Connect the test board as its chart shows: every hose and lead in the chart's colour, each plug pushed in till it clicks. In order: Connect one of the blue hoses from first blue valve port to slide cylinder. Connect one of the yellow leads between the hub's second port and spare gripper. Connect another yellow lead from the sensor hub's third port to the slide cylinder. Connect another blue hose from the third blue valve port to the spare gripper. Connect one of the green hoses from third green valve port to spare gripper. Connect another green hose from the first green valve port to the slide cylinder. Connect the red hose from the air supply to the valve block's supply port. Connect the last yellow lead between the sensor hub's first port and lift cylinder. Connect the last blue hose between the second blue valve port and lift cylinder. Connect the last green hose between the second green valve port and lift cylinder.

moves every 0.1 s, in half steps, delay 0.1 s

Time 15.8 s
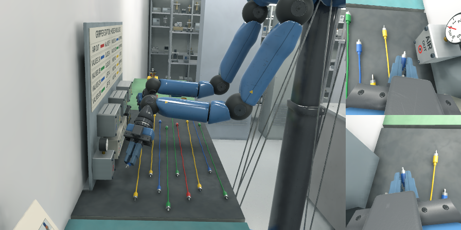C517 R463616649469570564592505539011e561573616 L469616486474570434404490527011e564573515

R534444419502468499500 L528454535495534498500
R526458407501466497500 L518470538497534499500
R518472398501466497500 L511480543497536499500
R514480393502466499500 L508486544497536497500
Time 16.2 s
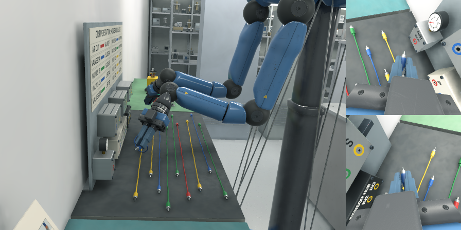C517 R471603632455570555580504560011e574577615 L476605493458569441415492552011e578577514

R514482393502466499500 L510488543497534499500
R516480392500466500500 L512488545499534498500
R517480391500466500500 L512486545499536498500
R516480392501466497500 L510486543497536499500
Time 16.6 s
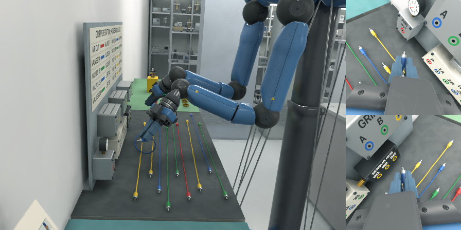C517 R475598605441570541559503581011e580578613 L479601504443569455434495575011e589578513

R514482393501466497500 L510488543497534499500
R514482393500464500500 L511488541499534498500
R516482398500464500500 L511488536499536496500
R517480402499466498500 L512488532497536497500
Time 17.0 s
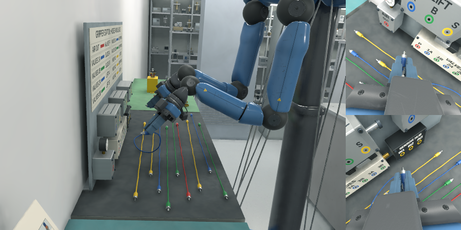C517 R478594582433570525536501593011e580578610 L481598514434569471457497590011e595579511

R510480407499466498500 L504492528497534499500
R496484414502464499500 L490504525499534498500
R457488429502466499500 L460524523499532498500
R422494446499472498500 L434542524499528498500
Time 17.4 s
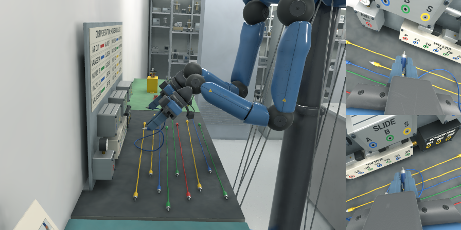C517 R479590562429570507510500599011e576576605 L480598520430570488482499598011e595579511

R420498463499480498500 L436542522499520498500
R440500477500486500500 L451530516500512500500
R469498490 L476514509
L497502503
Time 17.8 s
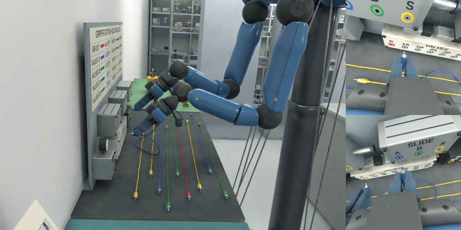C517 R464590555430571498497500600011e567574600 L468606524429571497495500600011e588578512

hold
hold
hold
hold
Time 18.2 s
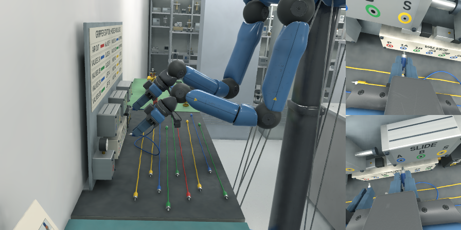C517 R464589555429570498496500600011e567573600 L468606524429570497495499600011e587578512

L496502501
R500500500 L496502501
hold
hold
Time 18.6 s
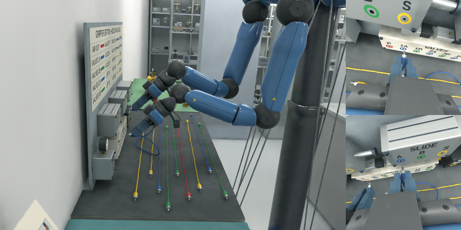C517 R463589555429571498497500600011e567573600 L467607525429571497495499600011e587578512

hold
hold
R497500499500498500500 L496518500497502499500
R496500500 L491538499
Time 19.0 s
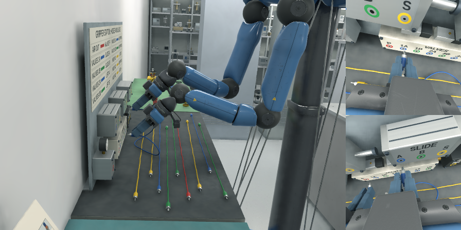C517 R464589554429570498497500600011e567573600 L467607524429570497495499600011e587578512

R494500500 L487546499
R493500498 L485544499
R493500498 L485530499
R491498499 L487514500
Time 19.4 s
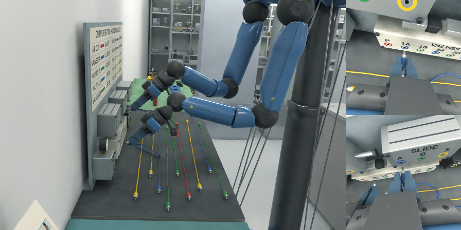C517 R462589554429571497496500600011e566573600 L464616524430571497496501600011e585578513

R489498500 L487506500
R487498500 L485500501
R485500499 L485498499
R483500500 L482500498
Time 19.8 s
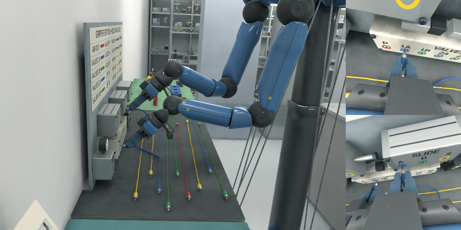C517 R460589554429570497496500600011e564572599 L461618524429571497496501600011e581577513

R478500499 L477500500
R472500500 L470498498
R472500500 L470498498
R474500499 L474500499
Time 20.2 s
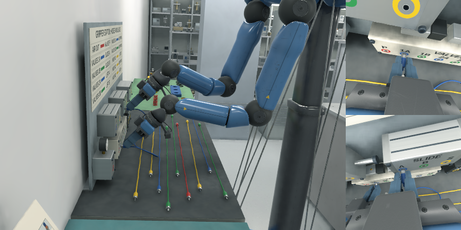C517 R458589554430571497496500600011e561571598 L459618524430572497496501600011e578577514

R487500500499500503500 L485500499
R494500500 L491500499
R496500500 L492500501
hold
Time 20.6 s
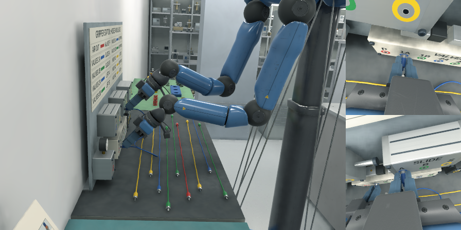C517 R457589554430571497496500600011e561571598 L458618524430572497496500600011e578577514

hold
R496500500500500500515 L492500501501502502515
R498500501500500500512 L494500500501502502512
L496500501
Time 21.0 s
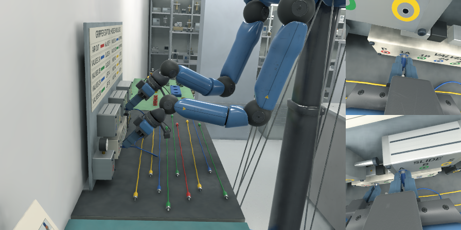C517 R457589554430571497496500600011e561571598 L458618524430572497496501600011e578577513

R500500500 L500502500
R504500500 L504500500
R509496501 L508494499
R526478507 L526476495
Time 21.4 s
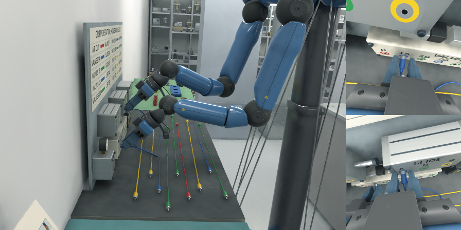C517 R457589554430571497496500600023e562571598 L458618524430571497497500600023e578577513

R547462512500502500500 L546456492500498500500
R569462515501508502500 L560440490501492502500
R584470520500516500500 L570432487501486502500
R583484535500524500500 L574430481500482500500
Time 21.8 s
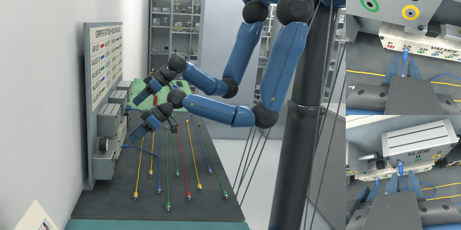C517 R466583556429571499498500600023e567573600 L467610522429571496494500600023e587578512

R570498551500532500500 L571436474499476498500
R542512557500534500500 L553458465500470500500
R518524560500534500500 L532482460500466500500
R506530562502536499500 L518502455500464500500
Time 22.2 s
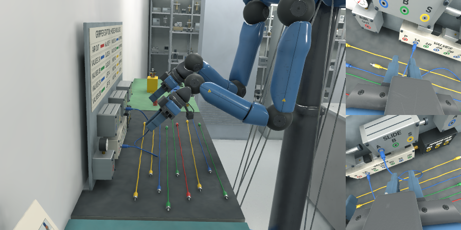C517 R482583568431570515523501597023e577577606 L483596516432571481474500596023e597579510

R503532567502536499500 L508512448500462500500
R504530569500536500500 L507516444499462498500
R505530571500536500500 L508514442497464499500
R505530573500534500500 L511514438498464501500
